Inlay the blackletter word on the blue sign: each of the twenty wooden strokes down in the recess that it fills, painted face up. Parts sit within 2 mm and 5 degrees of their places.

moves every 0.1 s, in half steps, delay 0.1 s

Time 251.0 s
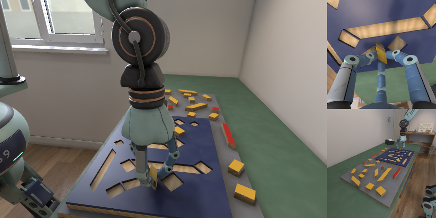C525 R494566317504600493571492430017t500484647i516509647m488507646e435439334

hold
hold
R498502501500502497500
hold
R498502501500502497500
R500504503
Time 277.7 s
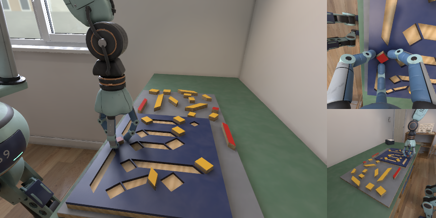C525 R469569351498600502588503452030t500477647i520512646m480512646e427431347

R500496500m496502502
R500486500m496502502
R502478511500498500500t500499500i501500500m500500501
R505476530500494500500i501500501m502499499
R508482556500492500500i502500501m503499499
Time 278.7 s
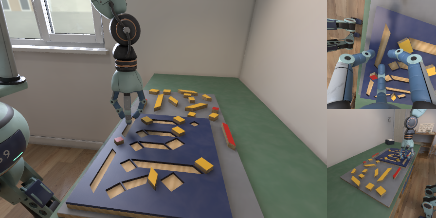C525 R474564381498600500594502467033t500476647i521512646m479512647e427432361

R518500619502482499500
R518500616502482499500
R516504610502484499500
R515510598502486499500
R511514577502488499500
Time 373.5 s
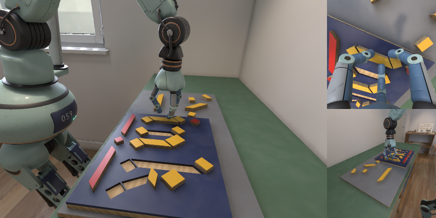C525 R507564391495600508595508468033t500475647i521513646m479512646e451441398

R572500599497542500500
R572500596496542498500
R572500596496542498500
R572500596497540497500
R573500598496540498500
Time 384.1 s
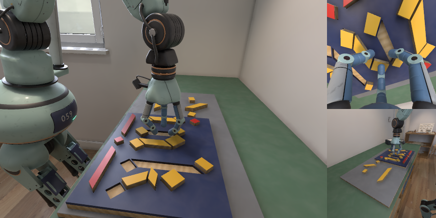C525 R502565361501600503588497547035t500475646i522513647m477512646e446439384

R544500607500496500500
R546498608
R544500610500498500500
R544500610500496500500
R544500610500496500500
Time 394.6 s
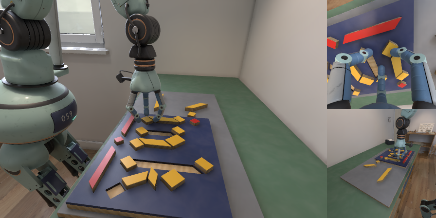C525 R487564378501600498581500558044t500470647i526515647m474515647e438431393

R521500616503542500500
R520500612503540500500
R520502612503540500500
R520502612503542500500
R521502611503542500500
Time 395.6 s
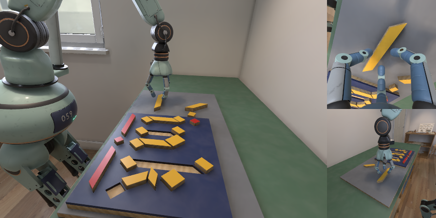C525 R497567432499600499600501493044t500470647i526515647m474515647e445435418

hold
R500500500502500499500
hold
hold
R502508499
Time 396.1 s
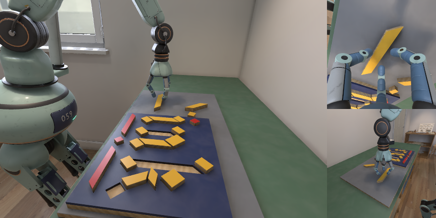C525 R497568433500600500600500492044t500470647i526515647m474515647e446436418

R500516497
R500518497
R500516500
R500512500
R500508500
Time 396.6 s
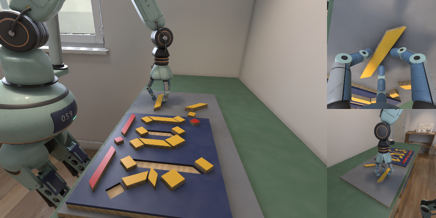C525 R497572433500600500600500492044t500470647i526515647m474515647e448438419

R500504500
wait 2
Rt500505500i495497500m505497500
hold
Rt500505500i495497500
Rt500505500i495497500m505497500
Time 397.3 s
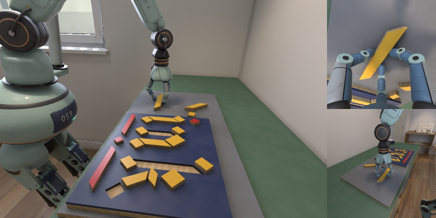C525 R497572433500600500600500492037t500474647i523513647m477513647e449439419

Rt500500499i495497500m505497500
Ri500500499m505497500
Rt500500499i501500499m506496499
Rt500501500m506496499
Rt500502499i497498499m503497498
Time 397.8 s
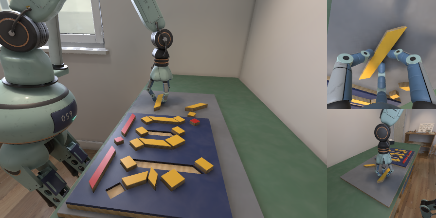C525 R497572433500600500600500492031t500473647i520512646m483511647e449439419

Rt500505498i493496498m504497497
R500498500m502497498
R500488500i496497499
R499476496500498500500t500504499i500498500m501496499
R500462482500492500500i501497500
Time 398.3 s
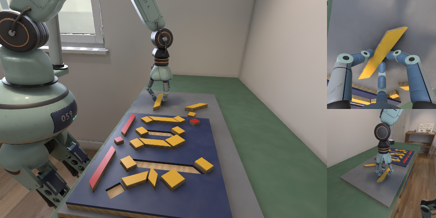C525 R497571433500600500600500492026t500474646i516511645m486510646e447437418

R500456463500484500500
R501468436500474500500
R502486414500464500500
R505496398500456500500
R503500390500452500500m500496500
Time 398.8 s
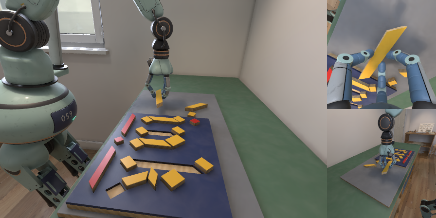C525 R498563417500600501599499516026t500473647i517510646m486509646e443433409

R503500390502452499500
R503500390502452499500
R503500387499452498500
R503500384499450498500
R503500390500450497500
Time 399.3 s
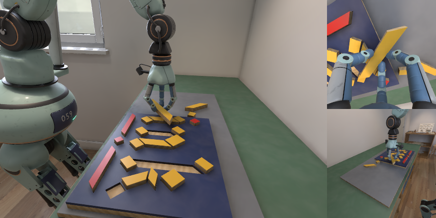C525 R499563389501600503584498554026t500473647i517510646m485509647e443434397

R501500388500450497500
R502500385499450498500
R503500387499452498500
R504500388500452497500
R504500391500452497500
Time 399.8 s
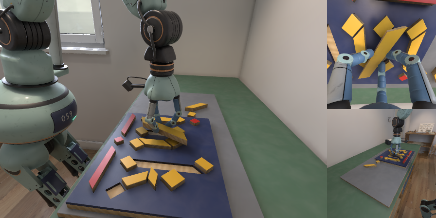C525 R499563355501600505546495588026t500473647i517510646m485509647e444440379

R503502400499456496500
R502504414499462496500
R500504439499472498500
R501504465499484498500
R501502483499492498500
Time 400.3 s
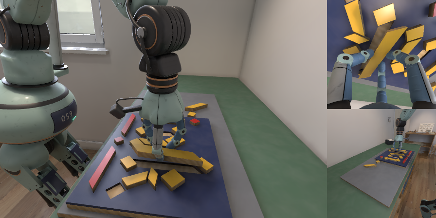C525 R500564333502600507515493599026t500473647i517510646m485509647e445446370

hold
hold
hold
hold
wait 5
R501502502502500499500
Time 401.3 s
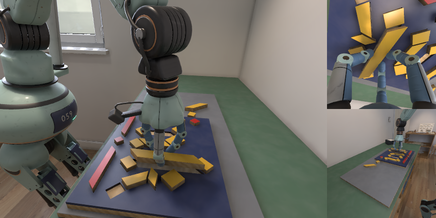C525 R500564331502600506512493599026t500473647i517510646m485509647e445447369

R503506503505498496500
R501510502
R500512500502498499500
R500510500
R500508500
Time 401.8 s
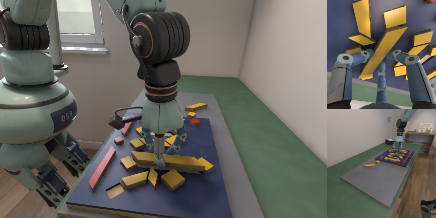C525 R500567332504600509510491599026t500473647i517510646m485509647e446448367

R500506500
R500506500
R499504498
R499502498498500501500
R500504500494500502500
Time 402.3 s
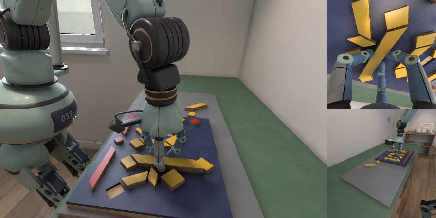C525 R500568331504600509510491599026t500473647i517510646m485509647e446449367

R503504503490500503500
R501504504487500503500
R501506504489500502500
R501504504493500501500
hold
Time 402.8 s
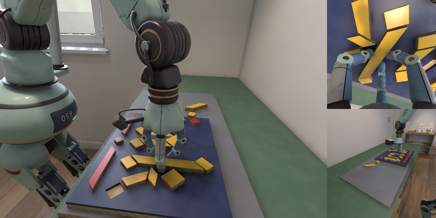C525 R500569332501600499510501599026t500473647i517510646m485509647e447448370

hold
hold
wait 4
Rt500504499m500497499
Rt500502500i500499500m500499500
Rt500499500i501500500m499500500
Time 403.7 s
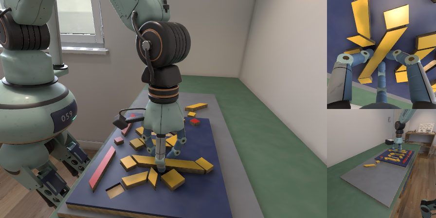C525 R500569332501600499510501599027t500472647i517510646m485509647e447448370

Rt500497500i503502500m497502500
Rt500495499i505503500m495503500
Rt500492500i509505501m487507500
Rt500496500m489506500
Rt500501500i506503501m492504500
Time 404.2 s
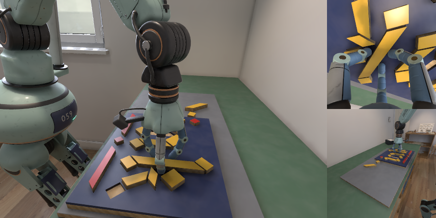C525 R500569332501600499510501599041t500466647i522513646m478513647e447448370

hold
Ri502501500
R500498500
R500492500
R501484502
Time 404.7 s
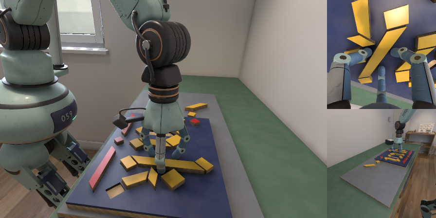C525 R500568332501600499510501599047t500468647i527516647m473516647e447447370

R506480516500496500500
R513480534501492502500
R522488560501486502500
R531496582500482500500
R538498599500478500500
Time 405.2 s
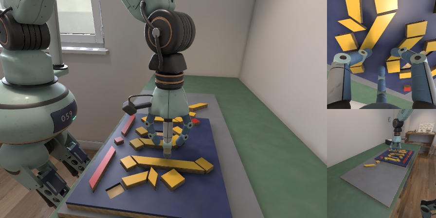C525 R504565342501600499502501600047t500468647i527516647m473516647e447445375

R540500605500478500500
R543500611501476502500
R544500613501474502500
R543500611502476499500
R541500610502476499500
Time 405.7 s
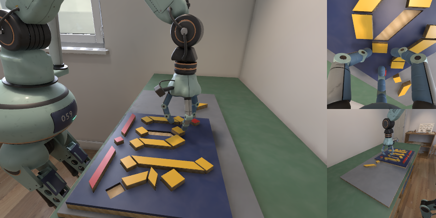C525 R517564375500600499477501597047t500468647i527516647m472516647e453444392

R542500607501476502500
R541500610501476502500
R541500610502476499500
R543502608502476499500
R538508599503478500500
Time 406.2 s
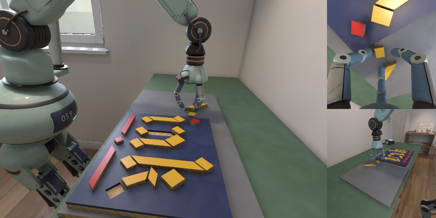C525 R527564402500600499458501591047t500468647i527516647m472516647e457448403

R533514588503480500500
R525516563502484499500
R514514538500490500500
R507508518
hold
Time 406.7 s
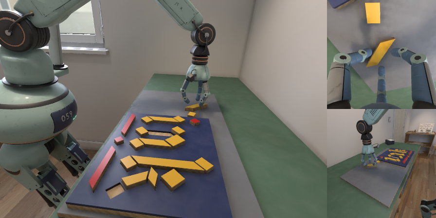C525 R534568419499600500445500583047t500468647i527516647m472516647e463455412

hold
hold
R499506498502500499500t500502499i497498499m503498499
R499514498t500504499i495497498m505497498
R499518498t500502499i498499499m502499499
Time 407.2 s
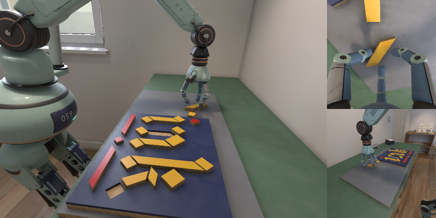C525 R534569419500600500445500583043t500470646i525514646m475515646e463456412

R499518498t500503499i496498499m504498499
R500512500t500498501i502501501m498501501
R500508500t500501500i498499500m502499500
Rt500499501i503502501m498501501
Ri502501501
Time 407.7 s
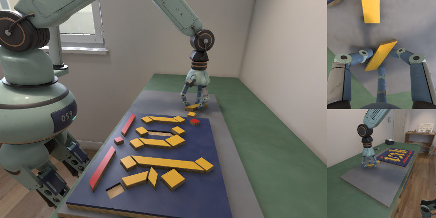C525 R534572419500600500445500584040t500471646i524514646m476514646e464458412

Rm498501501
hold
Rt500504500i496498500m503498500
Rm504498500
Rt500505500i496497500m504498500
Rt500504500i496497500m504498500
Rt500502500i496497500m504497500
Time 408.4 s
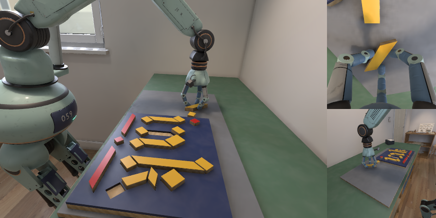C525 R534572419500600500445500584035t500474647i522513647m478513647e464458412

Rt500499500i500500499m504497500
Ri501500500m504497500
Rm505497500
Rt500503499i498499500m501498499
Rt500506498i494497498m504497498
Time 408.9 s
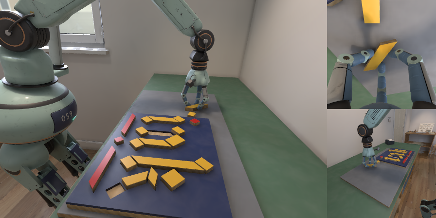C525 R534572419500600500445500584032t500473647i521513647m483511647e464458412

R500498500m502497498
R500488500i496497498m503497498
R497476497i499497499
R490462485500506500500i501497500
R480456470502512499500m501496499
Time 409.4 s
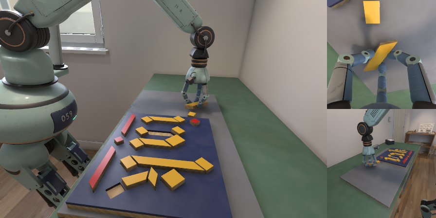C525 R533567418500600500447500585028t500474646i517511646m484511646e462454412

R466468448502520499500
R452486428503526500500
R443496415503532500500
R439498407503534500500
R438500406504534502500
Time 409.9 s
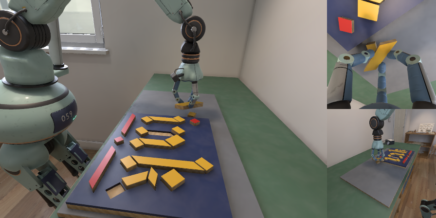C525 R519563398502600503470498595028t500474646i518511646m484510646e453443401

R437500409506534500500
R437500409503534500500
R437500409504534502500
R444502416504532502500
R453504430501526502500
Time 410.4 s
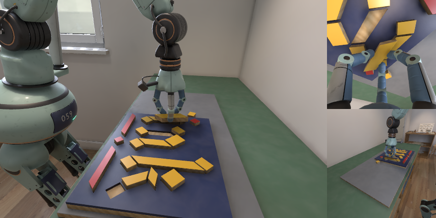C525 R503563373503600507502493600028t500474646i518511646m484510646e445437389

R467504452501518502500
R480504470501510502500
R491502487498504501500
R497502497498502501500
hold
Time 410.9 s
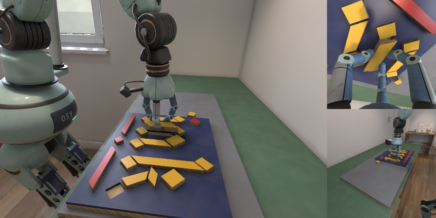C525 R497564366503600507512492599028t500474646i518511646m484510646e443436385

hold
hold
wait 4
R502502499501498502500
R500506497503496503500
R499510498
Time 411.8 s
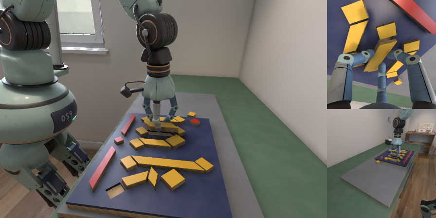C525 R497565366502600508510492599028t500474646i518511646m484510646e444437385

R500512500
R500510500
R500508500
R500506500
R500506500
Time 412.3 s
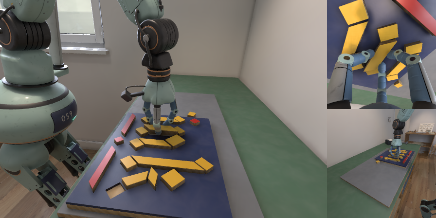C525 R497567365502600508510491599028t500474646i518511646m484510646e445438384

R499504498
R497504497498498501500
R497504500493498504500
R501504504487500503500
R502506506487500503500
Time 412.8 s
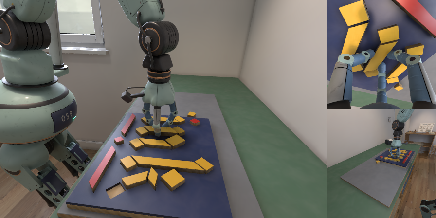C525 R497568365500600505509495599028t500475646i518512646m484511646e446439385

R503506503488500505500
R501502502
R501500502497500500500
hold
hold
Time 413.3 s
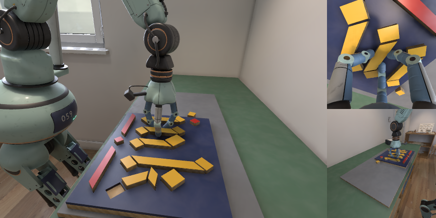C525 R497569366498600498510502600028t500475646i518511646m484511646e447439387

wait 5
Rt500504499
Rt500502500i500499500m500499500
Rt500499500i501500500m499500500
Rt500497500i503502500m497502500
Rt500496499i504502500m496502500
hold
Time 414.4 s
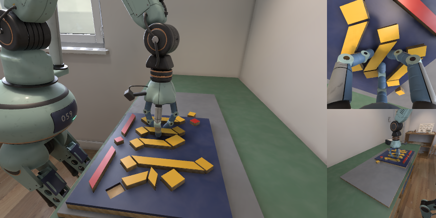C525 R497569366498600498510502600030t500473647i519512646m483511646e447439387

Rt500499500i504502500m495503500
Rt500501500m495502500
hold
Rt500501500i502500500
hold
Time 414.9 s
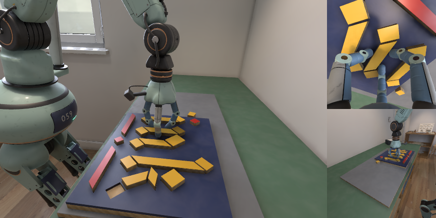C525 R497569366498600498510502600040t500471646i524514646m477514646e447439387

R500492500m499500500
R503482503
R512478514500492500500
R525480529500484500500
R545488549501472502500
